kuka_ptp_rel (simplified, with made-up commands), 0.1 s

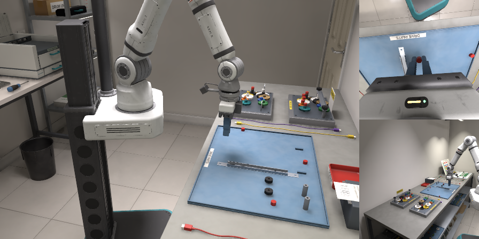R joints 34 23 128 -1 30 -14, 392 -228 100, -1 0 -100, 33 94 0, 14. Torso joints 552. Base. Camera 174 -1234 615, 5 91 -42, 100 -5 0

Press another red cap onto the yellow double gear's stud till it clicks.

PTP_REL {A1 -3.18, A2 -0.67, A3 0.28, A4 0.05, A5 0.41, A6 3.13}
GRIP(0.0)
